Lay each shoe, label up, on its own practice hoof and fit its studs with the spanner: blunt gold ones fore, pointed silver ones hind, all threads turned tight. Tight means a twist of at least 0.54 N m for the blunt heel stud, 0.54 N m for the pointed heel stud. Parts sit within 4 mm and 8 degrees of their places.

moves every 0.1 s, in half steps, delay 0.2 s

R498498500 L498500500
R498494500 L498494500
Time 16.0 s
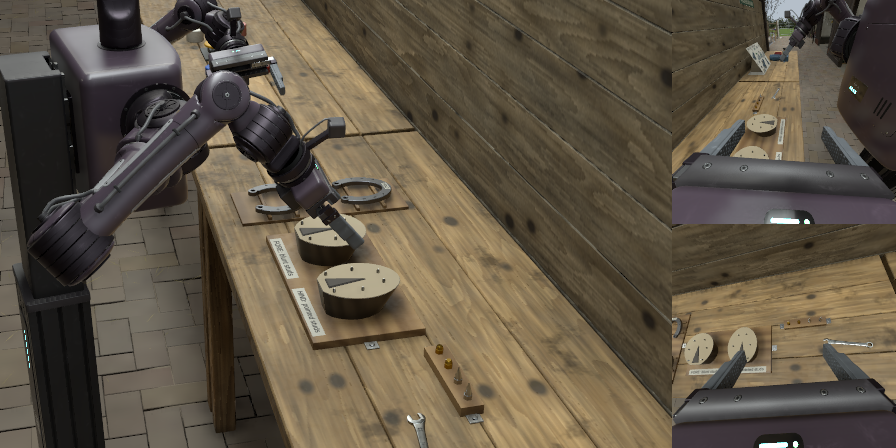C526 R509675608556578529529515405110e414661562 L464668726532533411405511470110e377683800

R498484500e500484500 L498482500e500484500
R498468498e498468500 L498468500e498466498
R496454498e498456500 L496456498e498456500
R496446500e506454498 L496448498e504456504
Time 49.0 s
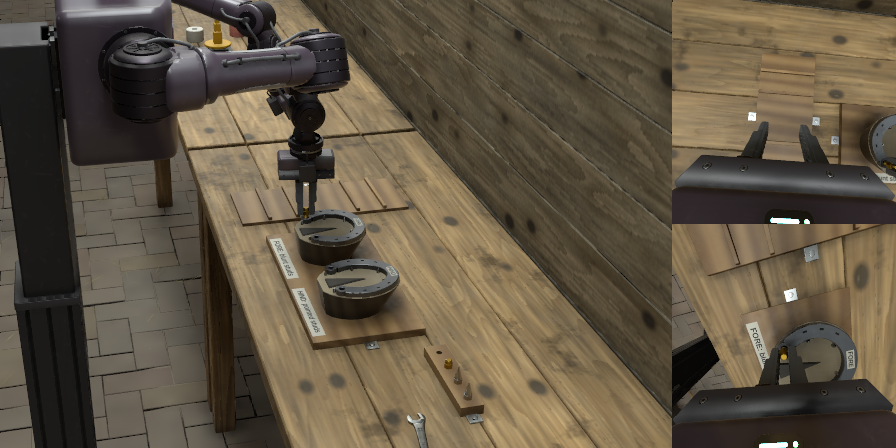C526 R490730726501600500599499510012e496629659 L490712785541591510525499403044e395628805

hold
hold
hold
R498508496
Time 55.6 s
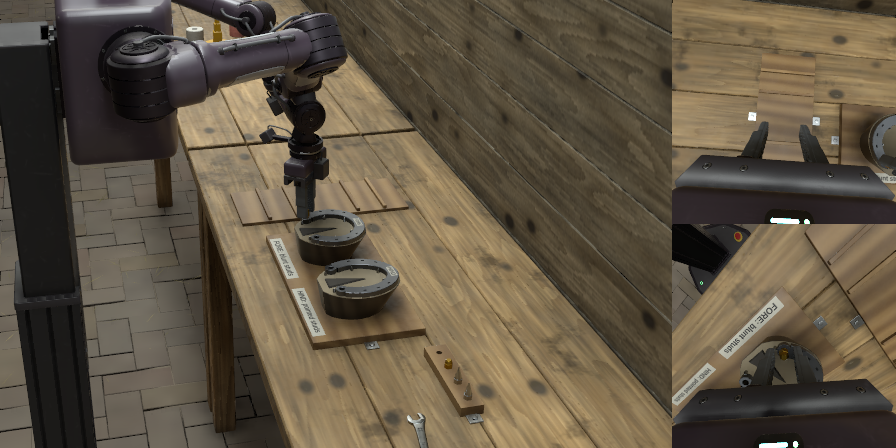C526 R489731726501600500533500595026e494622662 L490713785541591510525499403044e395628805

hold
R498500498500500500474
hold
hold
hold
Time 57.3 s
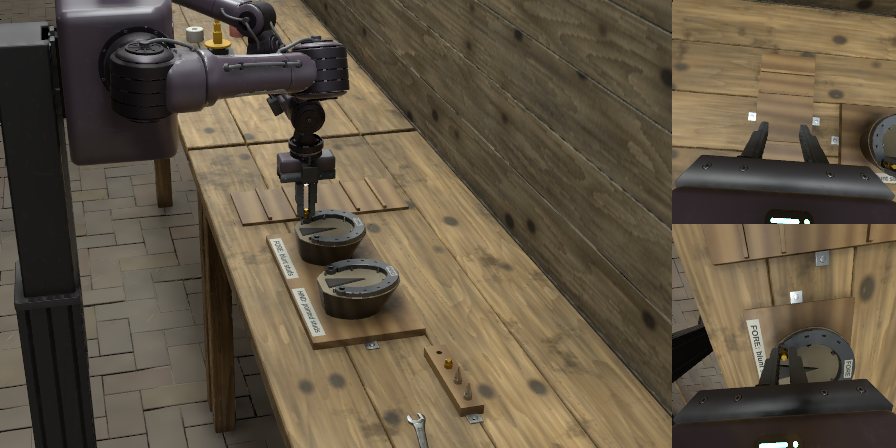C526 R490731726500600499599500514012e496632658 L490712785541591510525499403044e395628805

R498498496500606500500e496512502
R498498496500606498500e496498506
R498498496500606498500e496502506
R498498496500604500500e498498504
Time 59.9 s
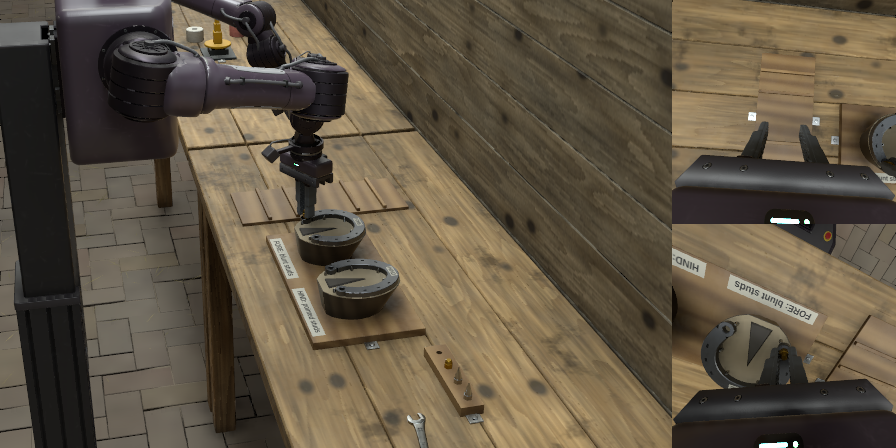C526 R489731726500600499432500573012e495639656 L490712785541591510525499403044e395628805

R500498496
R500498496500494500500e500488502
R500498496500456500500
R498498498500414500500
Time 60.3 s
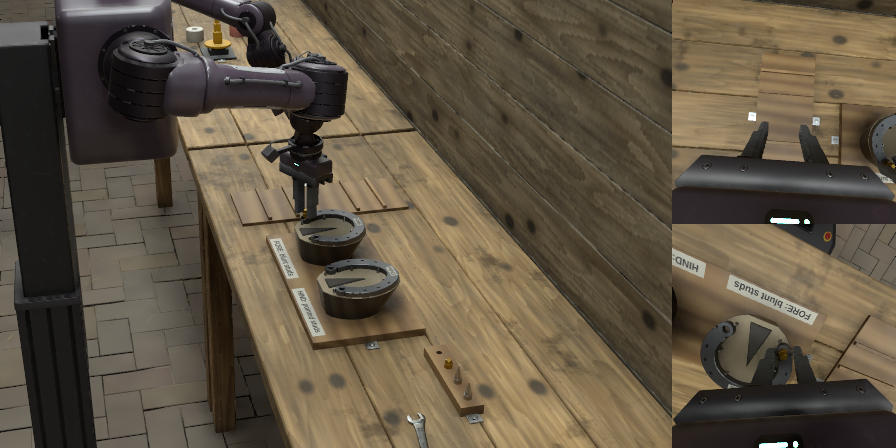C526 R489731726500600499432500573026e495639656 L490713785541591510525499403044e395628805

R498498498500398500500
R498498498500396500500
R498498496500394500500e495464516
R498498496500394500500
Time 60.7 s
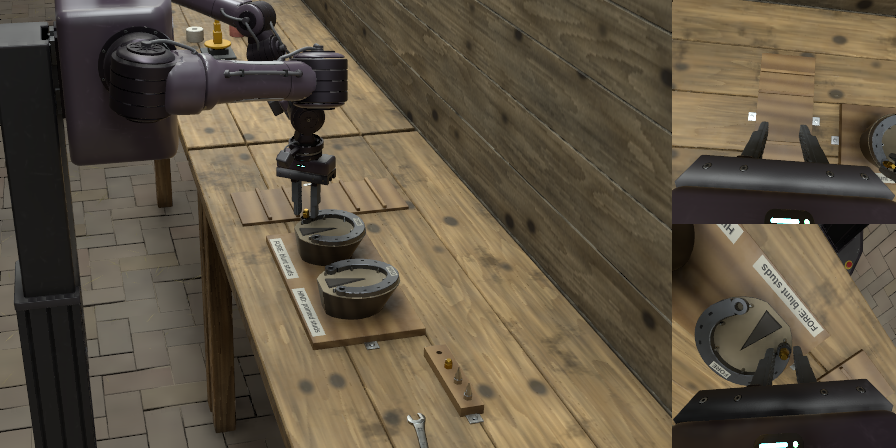C526 R490731726500600499404500528026e496634658 L490712785541591510525499403044e395628805

R498498496500394500500
R498498498500396500500
R500498498500396500500
R500498496500394502500e493480511
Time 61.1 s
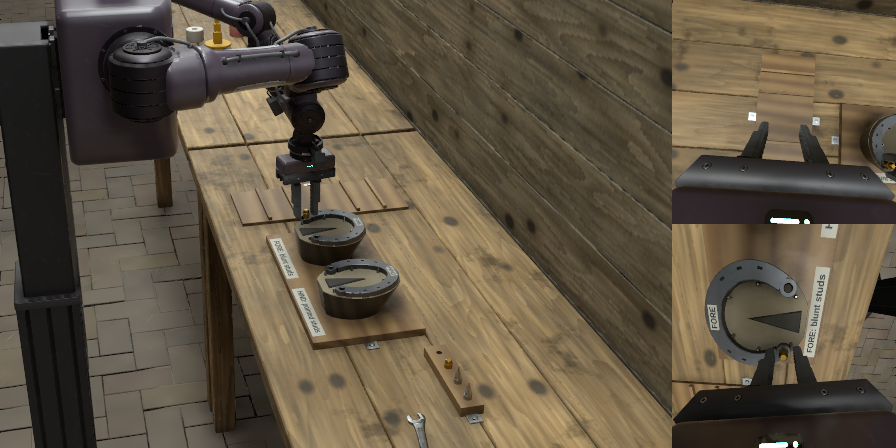C526 R489731726500600499413500450026e495627660 L490712785541591510525499403044e395628805

R498498496500394502500e496498504
R498498498500396500500e498504504
R498500496500396500500e494502506
R498500496500394500500e498502504
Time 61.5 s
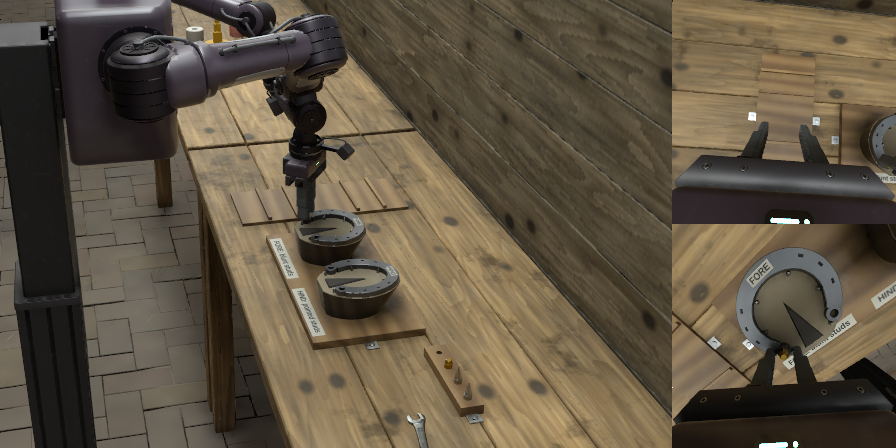C526 R489731726500600500476500403026e494623661 L490713785541591510525499403044e395628805

R500498498500394500500e498500504
R500498498500394500500e500506502
R498498498500394500500
R498498496500396500500e498498504
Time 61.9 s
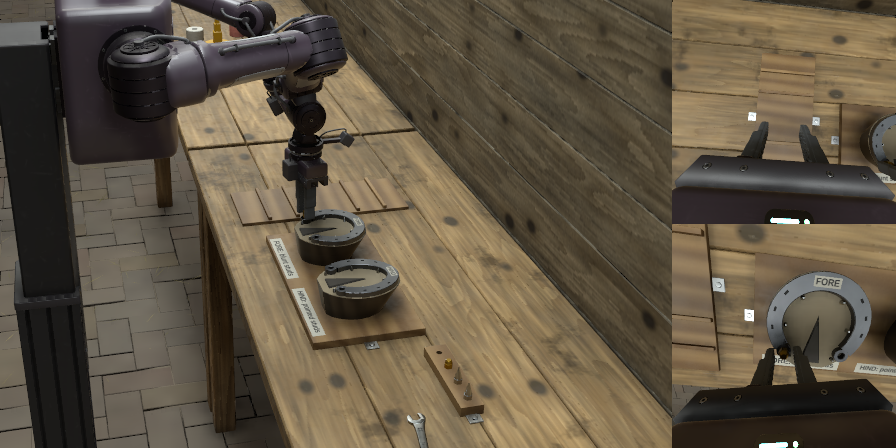C526 R490731726500600500553500415026e494623662 L490713785541591510525499403044e395628805

R498498496500396500500e504512498
R500498496500396500500e498512500
R500498498500394500500e498500504
R498498498500394502500e498498504
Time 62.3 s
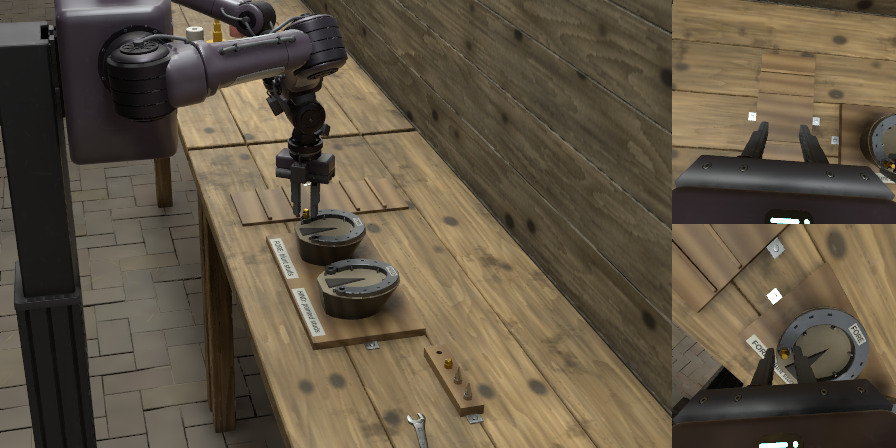C526 R489731726500600500598500479026e494623662 L490712785541591510525499403044e395628805

R498500498500394500500e498500504
R498498498500394500500e498502504
R498498496500394500500e494498506
R498500496500402500500
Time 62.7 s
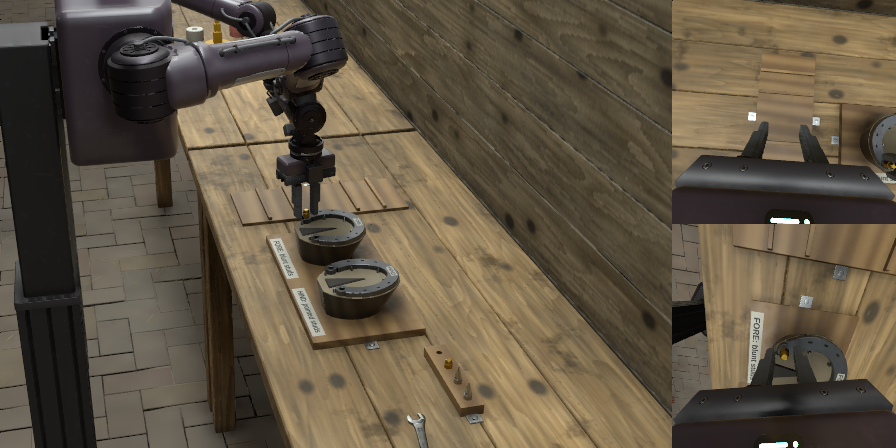C526 R490731726500600500582500557026e494623662 L490713785541591510525499403044e395628805

R500498498500440500500
R498498498500480500500
R498498496
R498498496500500500500
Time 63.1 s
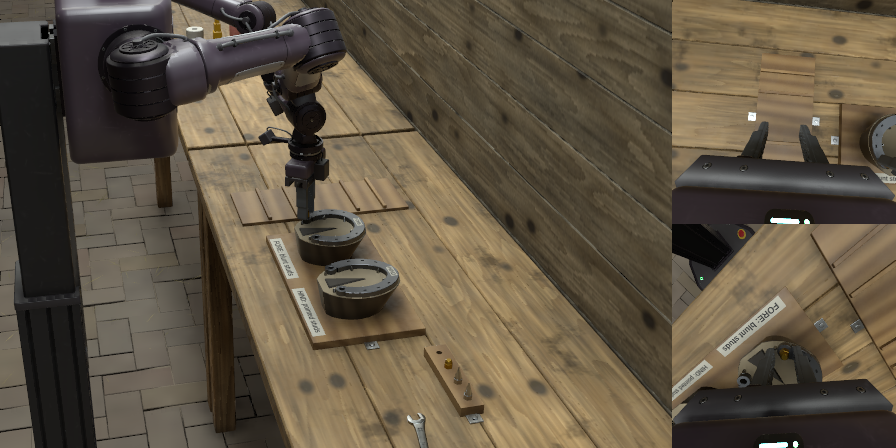C526 R490731726500600500530500595026e493620663 L490712785541591510525499403044e395627805

hold
R498498496500500500474
hold
hold
hold
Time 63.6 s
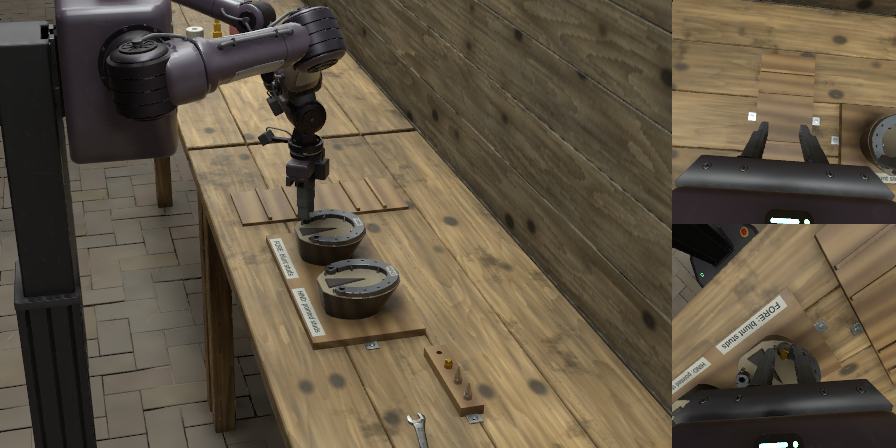C526 R489731726500600500529500596026e493620663 L490713785541591510525499403044e395627805

hold
hold
R498500498500508500500
R498500498500544500500
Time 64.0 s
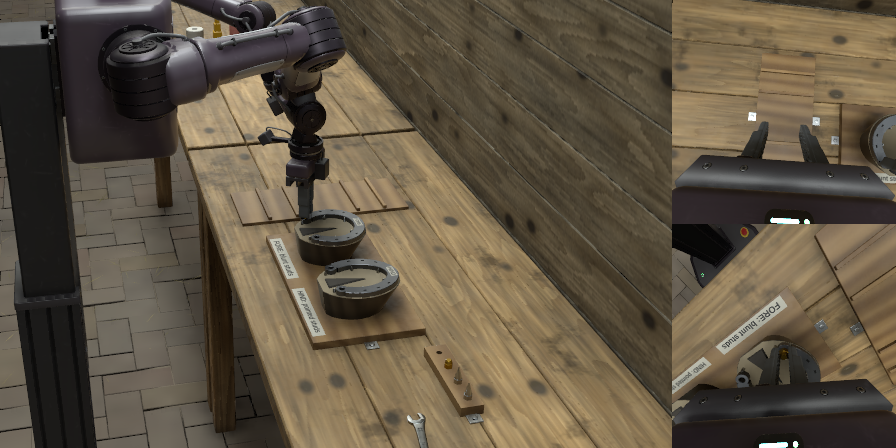C526 R489731726500600500529500596012e493620663 L490713785541591510525499403044e395627805

R498500498500584500500
R498500498500602500500
R498500496502606500500
R498500496502606500500
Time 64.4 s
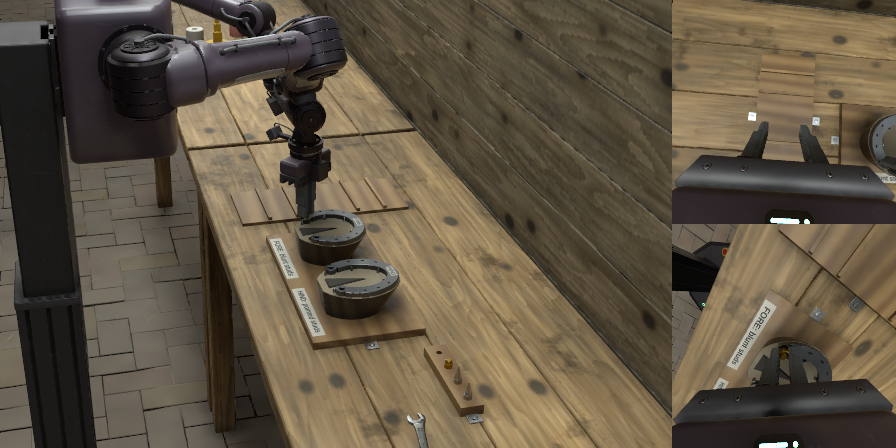C526 R489731726500600499566500575012e494623662 L490712785541591510525499403044e395627805

R498500496500606500500
R498500496500606500500
R498500496500604500500
R498500496500604500500
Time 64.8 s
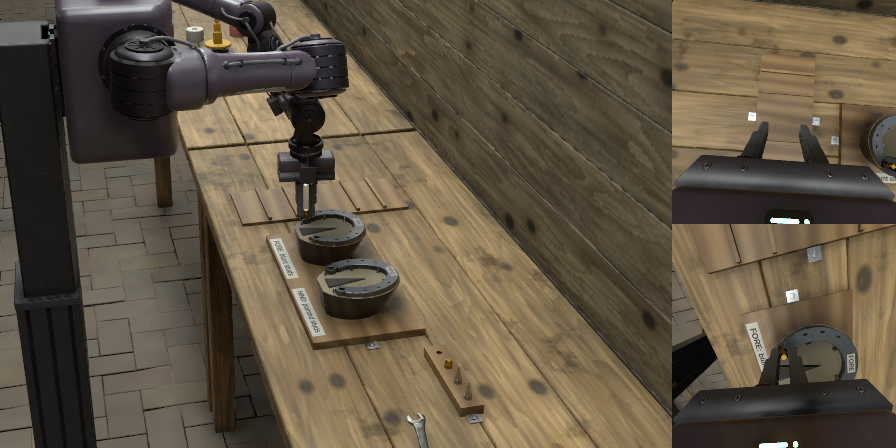C526 R490731726500600500599500513012e495631659 L490713785541591510525499403044e395627805

R498500496500604498500
R498500496500606498500e496514504
R498500496502606500500e500500502
R498500498502606500500e498502504
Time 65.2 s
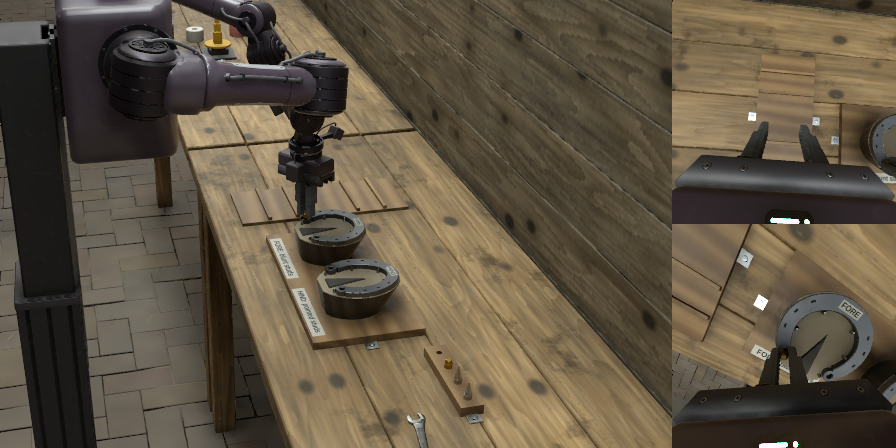C526 R490731726500600500579500438012e496638656 L490713785541591510525499403044e395627805

R498500498500604500500e496498506
R498500498500604500500e496500506
R498500498500606500500e496502506
R498500498500606500500e496500506
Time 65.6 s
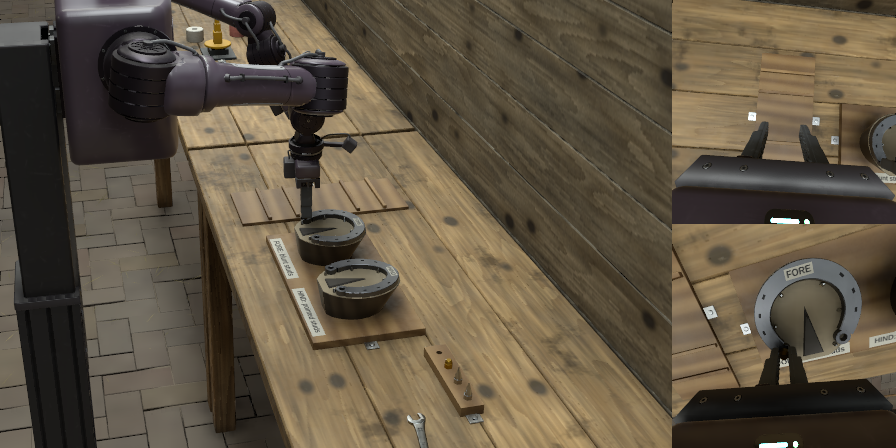C526 R490731726500600500500500400012e496638656 L490713784541591510525499403044e395628805

R498500498500606498500e496502504
R498500498500606498500e496504504
R498500498502606500500e498506502
R498500498502606500500e498502504
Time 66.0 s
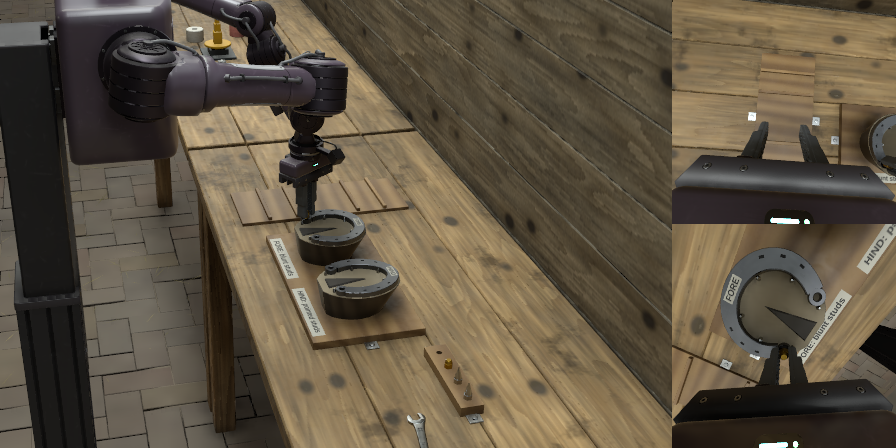C526 R490731726500600499428500431012e496638657 L490713785541591510525499403044e395628805

R498500498502606500500e498502504
R498500498500604500500e498498502
R498500498500604500500e498496502
R498500498502606498500e498504502
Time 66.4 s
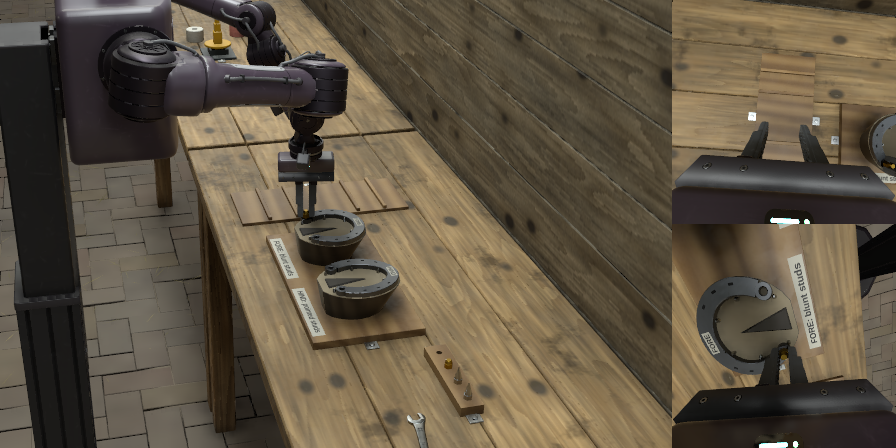C526 R490731726500600500400500495012e496638656 L490713785541591510525499403044e395628805

R498500498502598498500
R498500498500562500500
hold
hold
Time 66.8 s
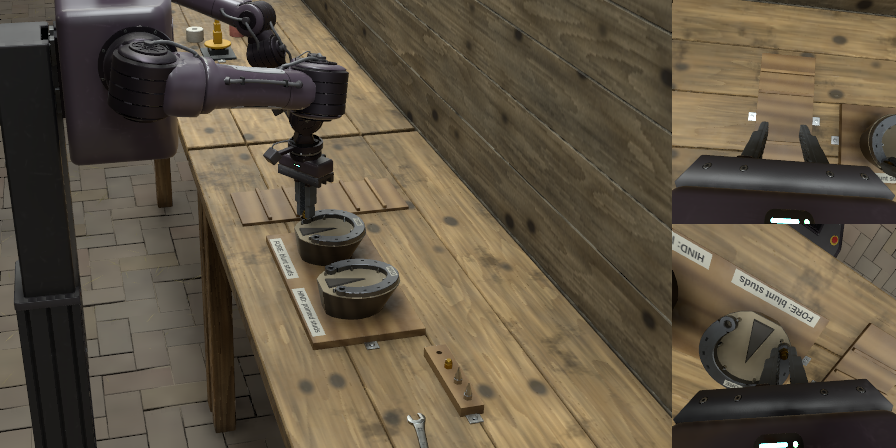C526 R490731726501600500425501566012e496639656 L490712785541591510525499403044e395628805

hold
R498500498502500500514
hold
hold
hold
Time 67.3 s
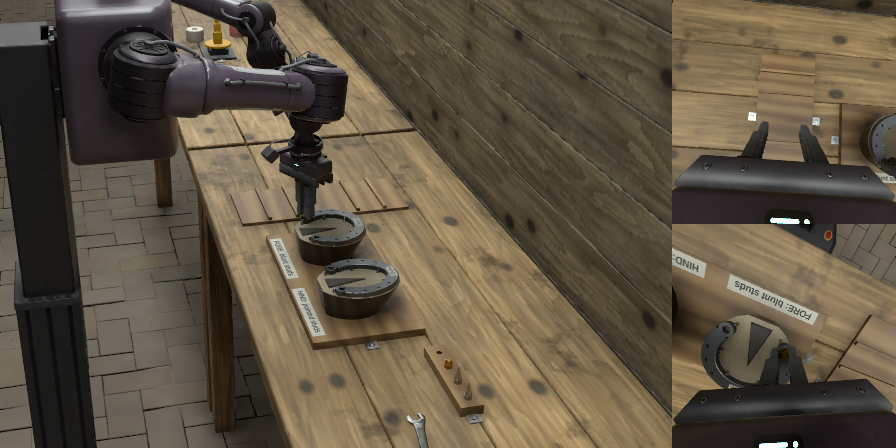C526 R489731726500600500432501573012e495640656 L490712785541591510525499403044e395628805

R500498496
hold
R500498496500476500500
R498498498500432500500
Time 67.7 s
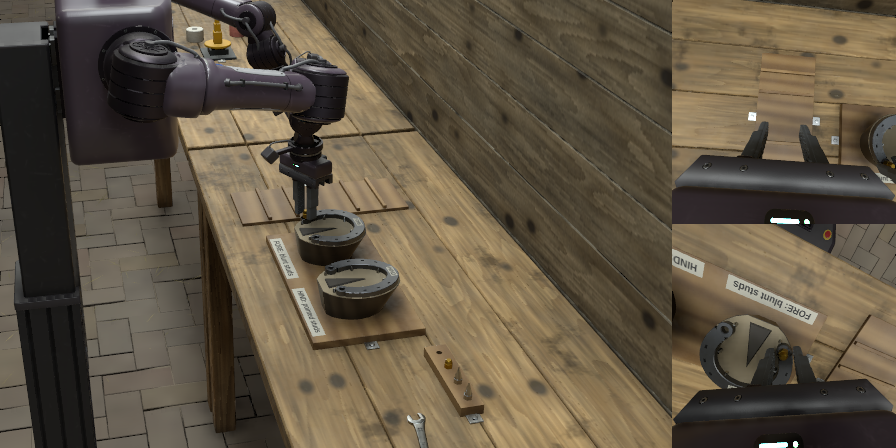C526 R489732726500600500432500573026e496640656 L490713785541591510525499403044e395628805

R498498498500404500500e499470514
R498498498500396500500
R498498498500394500500
R498498496500394500500
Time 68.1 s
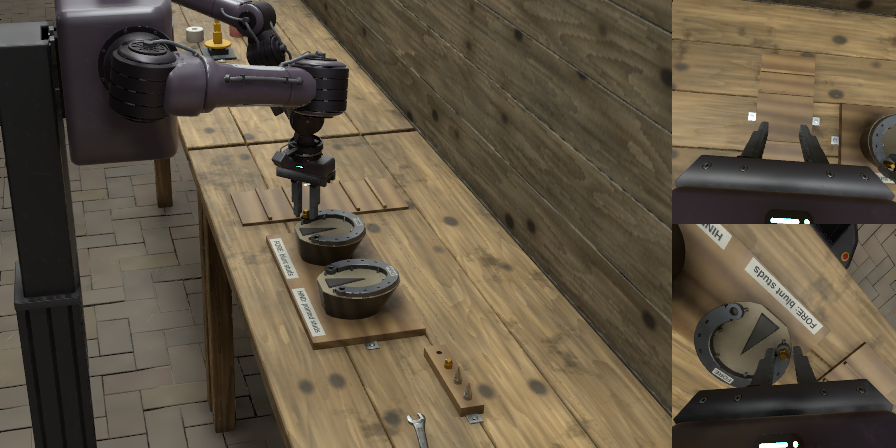C526 R489732726500600500407500538026e496637657 L490713785541591510525499403044e395628805

R498498496500396500500e493464521
R498498496500396500500
R500498498500394500500
R498498498500394500500
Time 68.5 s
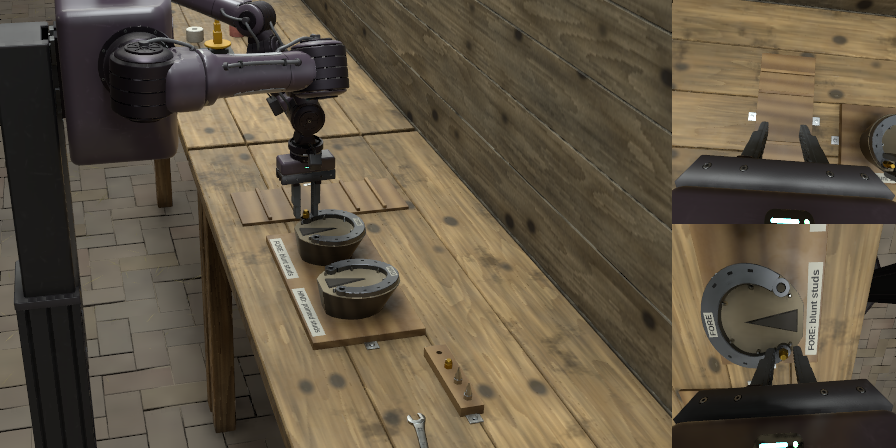C526 R489732726500600500405500468026e495630659 L490712785541591510525499403044e395628805

R498498496500396500500e493478513
R500498496500396500500e496492506
R500498498500394500500e496498506
R498498498500394500500e494504506
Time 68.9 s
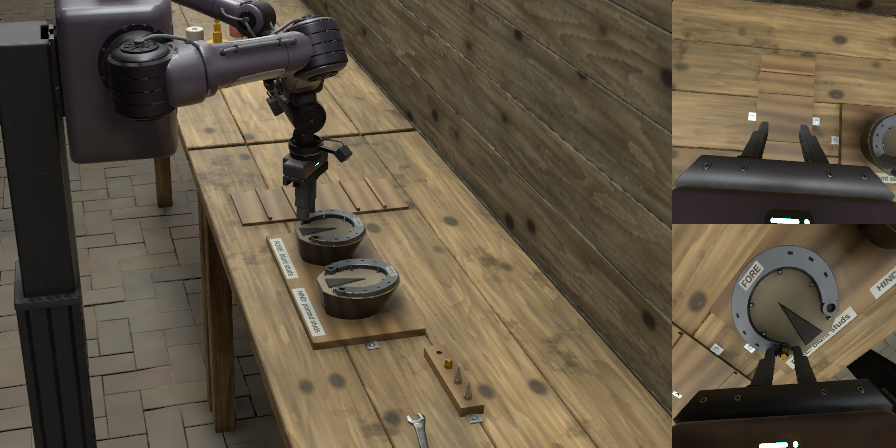C526 R489732726500600500466500406026e494623662 L490713785541591510525499403044e395628805

R498498498500396500500e498504504
R498500496500396500500e500504502
R500500496500394500500e498498504
R500498496500394500500e500502502
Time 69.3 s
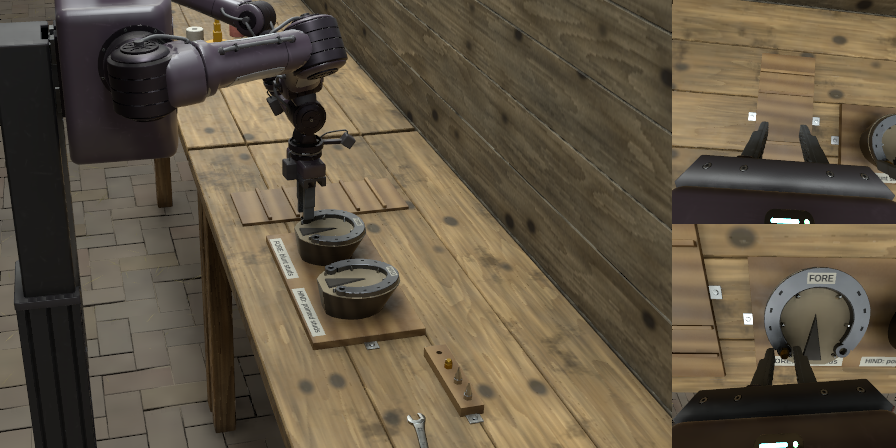C526 R489731726500600500544500410026e494623662 L490712785541591510525499403044e395628805

R498498498500394500500e500506502
R498498498500394500500e502506502
R498498498500394500500e498500504
R500498496500396500500e496500504
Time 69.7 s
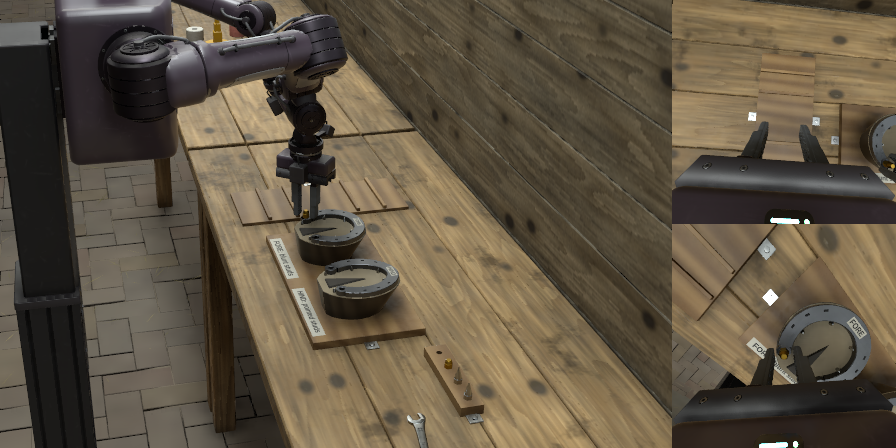C526 R490732726500600500595500470026e494623662 L490713785541591510525499403044e395628805

R498500496500396500500e500502502
R498500498500394500500e500508502
R498498498500394500500e496504504
R500498496498394500500e495498508
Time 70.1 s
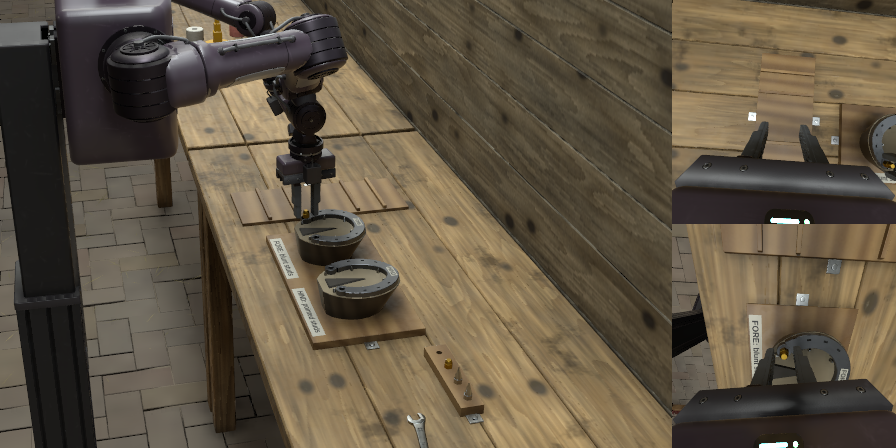C526 R489732726500600500588500548026e494623662 L490712785541591510525499403044e395628805

R498498496498418500500
R498498498500462500500
hold
hold
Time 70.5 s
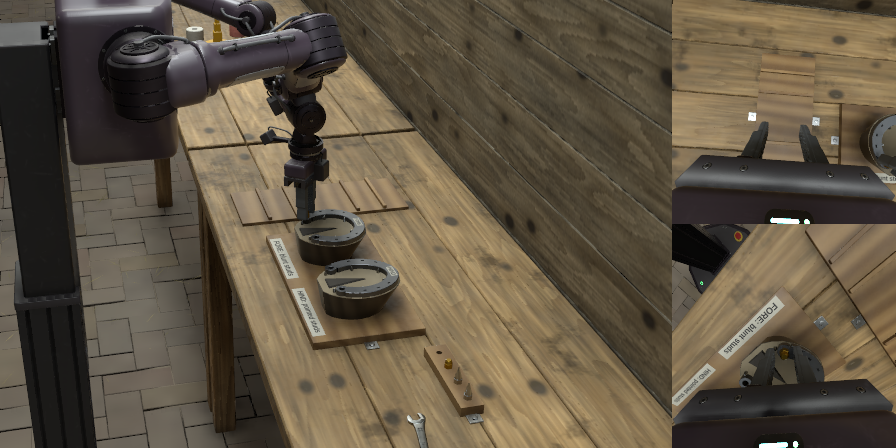C526 R489732726500600499533501594026e493622662 L490712785541591510525499403044e395628805

R500498496500500500474
hold
hold
hold
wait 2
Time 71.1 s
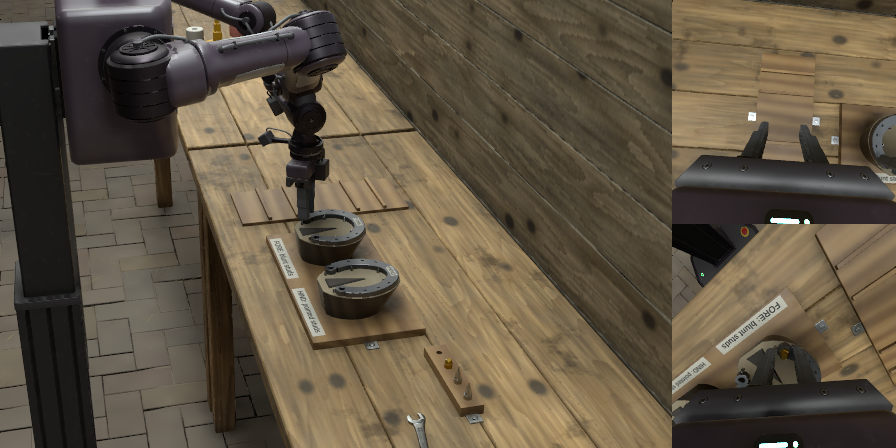C526 R490732726500600499529500596026e493621663 L490713785541591510525499403044e395628805

hold
hold
R498498498500508500500
R498498498502544500500
R498498498502582500500
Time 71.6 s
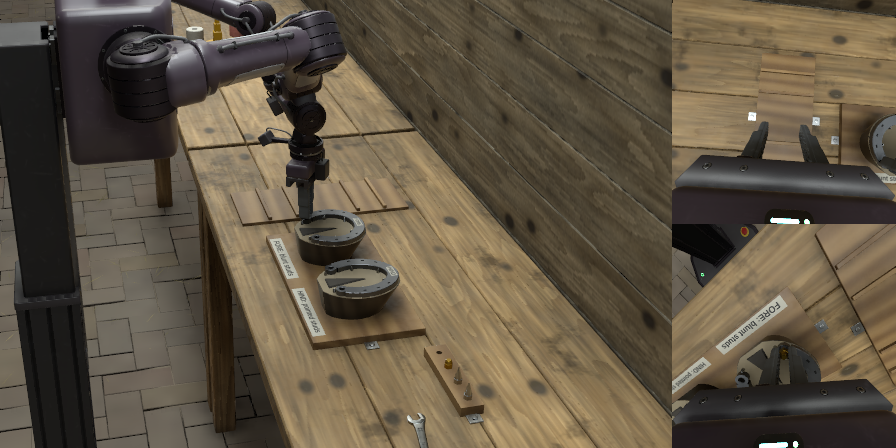C526 R490731726500600499529500596012e493621663 L490712785541591510525499403044e395628805

R498500496502600500500
R498500496502604500500
R498500496500604500500
R498500498500604500500
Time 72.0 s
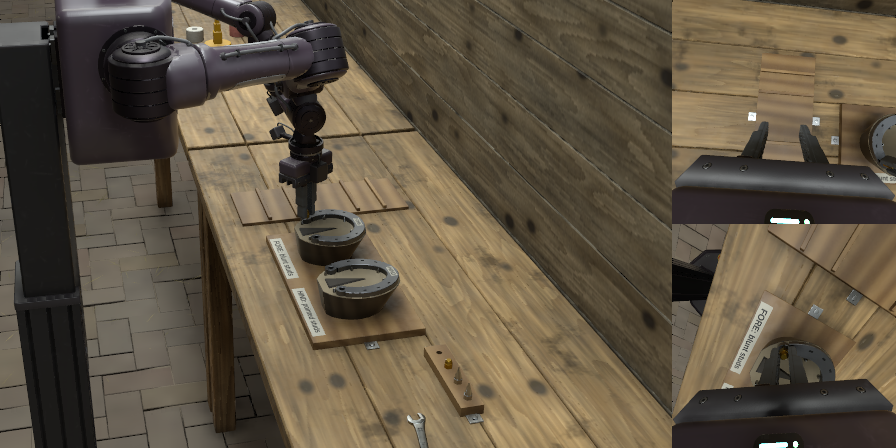C526 R490732726500600500573500568012e495626660 L490713785541591510525499403044e395628805

R498500498502604500500
R498500496502604500500
R498500496500604500500
R498500498500602500500e496520500
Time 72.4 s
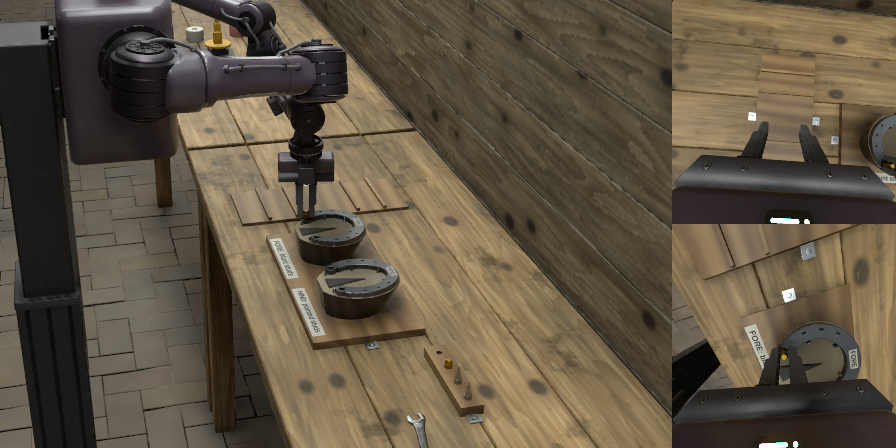C526 R490732726500600500600500496012e496634658 L490712785541591510525499403044e395628805

R498500498500602500500e496510502
R498500498500604500500e496500506
R498500498500604498500e496500504
R498500498500604498500e496500506
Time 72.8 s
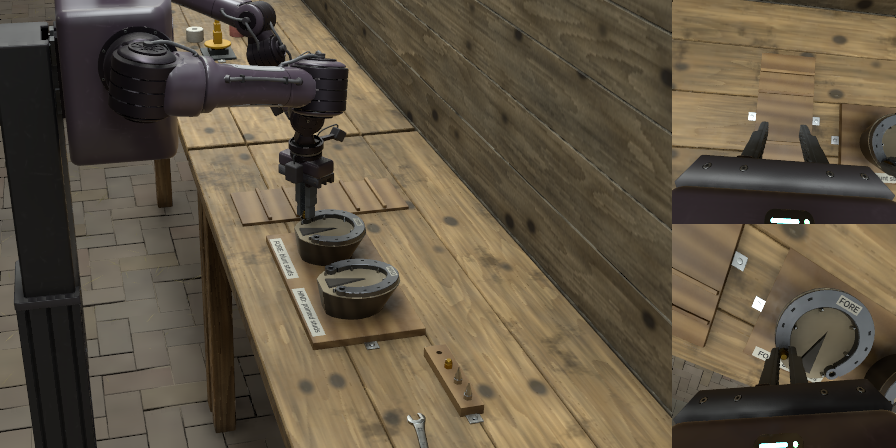C526 R490732726500600500567500426012e496638656 L490712784541591510525499403044e395628805

R498500498502604500500e498500506
R498500498502602500500e498502504
R498500496500604500500e498498502
R498500496500604500500
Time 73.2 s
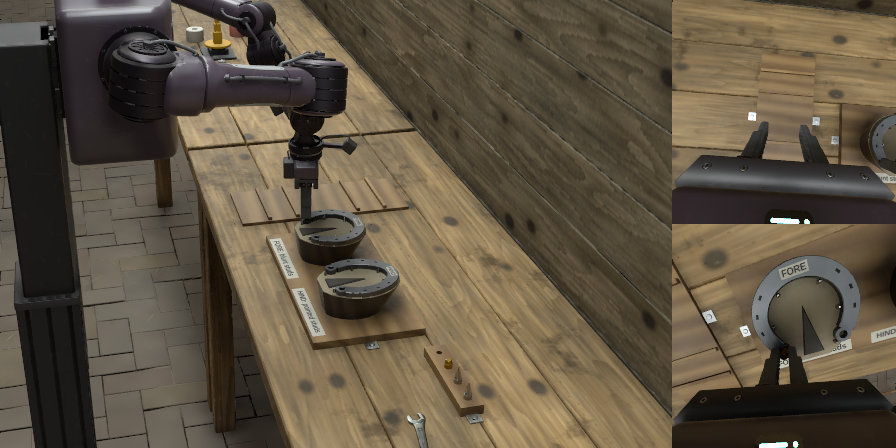C526 R490732726500600500494500400012e496638657 L490713785541591510525499403044e395628805

R498500496500604498500e498502500
R498500496500596498500
R498500498500560500500
hold
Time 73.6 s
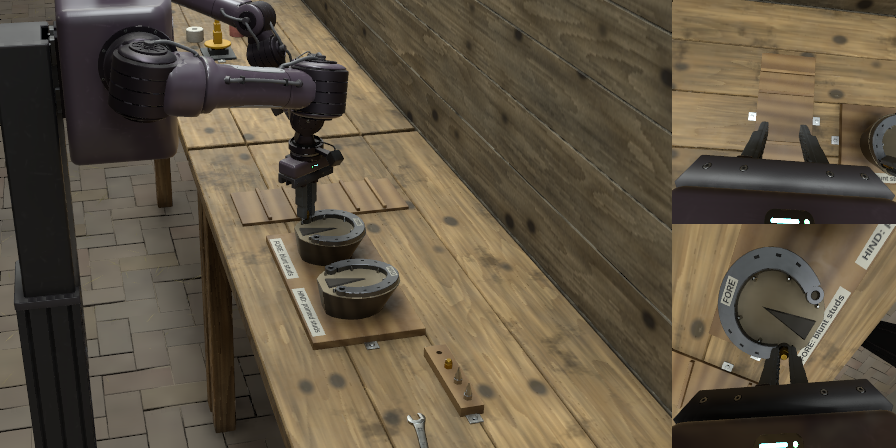C526 R490732726500600500425500434012e496638656 L490713785541591510525499403044e395628805

hold
hold
R498500496500502500520 L498498498
hold
hold
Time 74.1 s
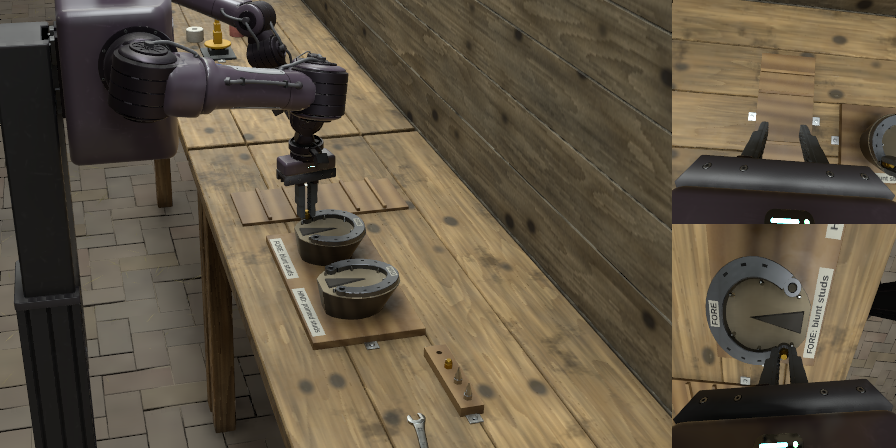C526 R490732726500600499410500456012e495640656 L490712785541591510525499403044e395628805

R498498496
hold
hold
R500492498e500484502
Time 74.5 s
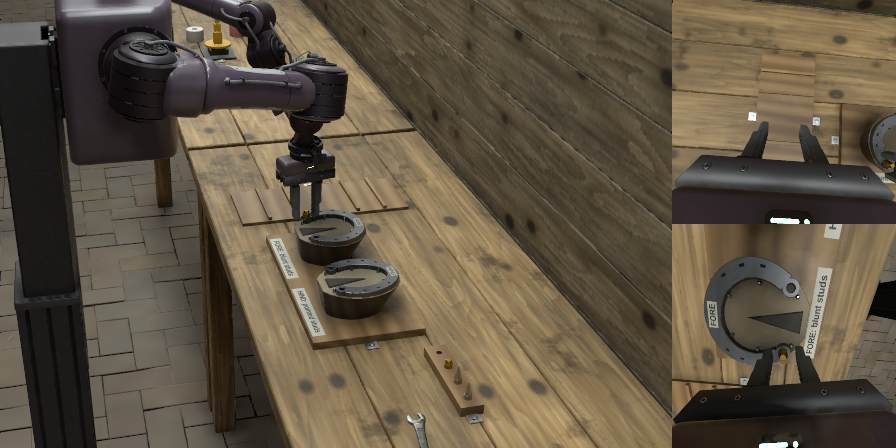C526 R489732726500600499410500456032e495640656 L490712785541591510525499403044e395628805

R500478498e502470504
R500464494502496500500e506460504
R505456484500488500500e510448495
R516462467500480500500e517444483
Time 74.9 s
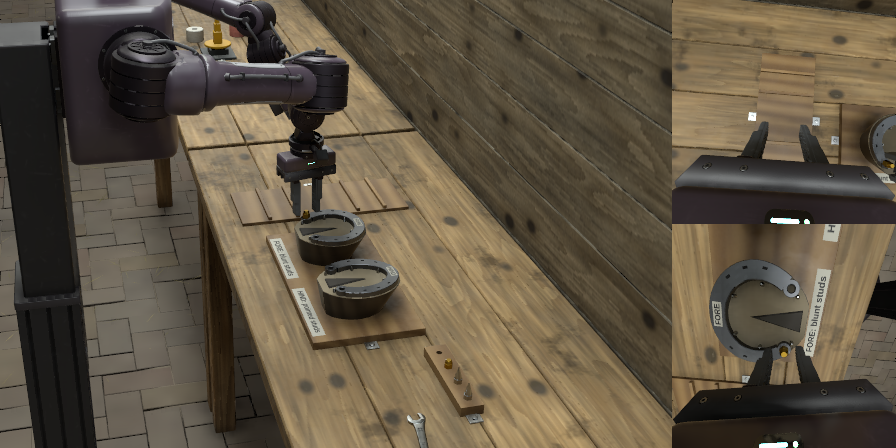C526 R490729726500600500410500456032e496637656 L490712785541591510525499403044e395628805

R528480446500474500500e519448462 Le506502500
R541492425500470500500e526460442
R548498412500470500500e527474426
R551502406500470500500e522482422
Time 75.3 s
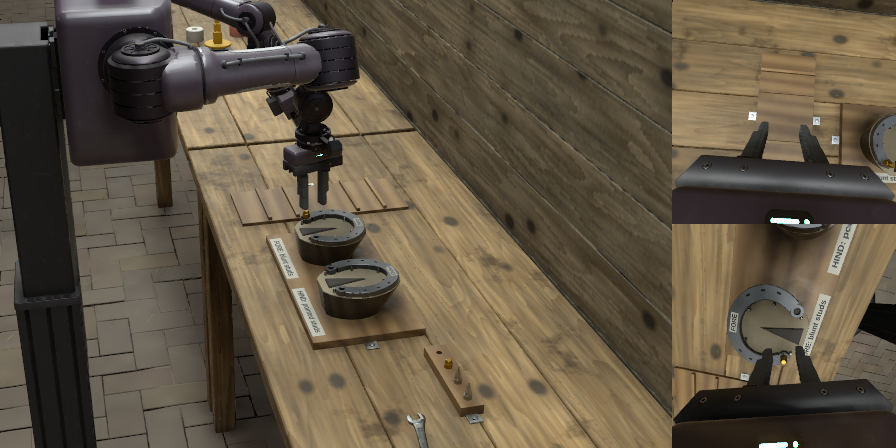C526 R495722717501600500419500442032e500625651 L490712785541591510525499403044e395628805

R551500406500470502500e516480423
R551498408500470500500e512486421
R549500406500470500500e506494423
R551498406500470500500
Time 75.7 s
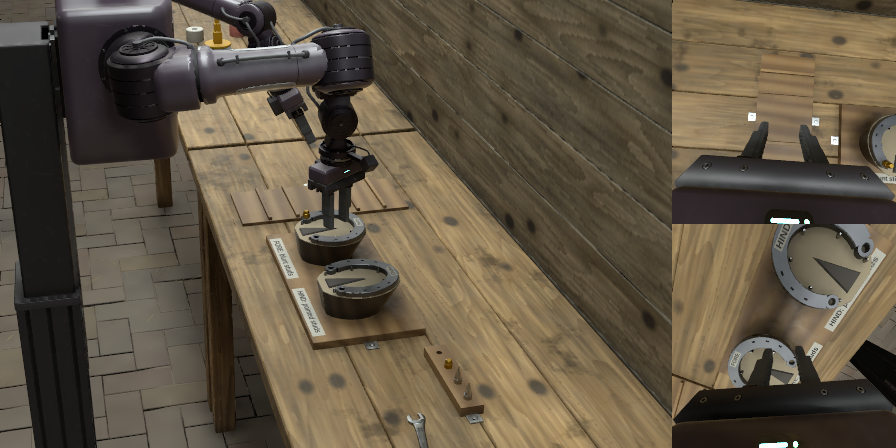C526 R506723697500600500434500425032e505619633 L491712784541591510525499403044e395627805

R551498406500470500500
R551500406500472500500
R551500408500470500500
R553500406498470500500
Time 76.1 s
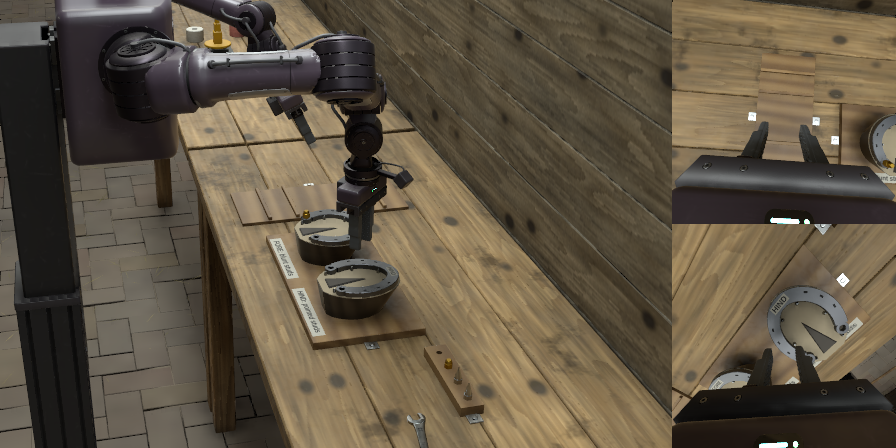C526 R518723676500600500453500412032e505616615 L490712785541591510525499403044e395628805

R553500408500470500500
R551500408500470500500e484500443
R551500406500470498500e484508449
R551504406500470498500e485518453
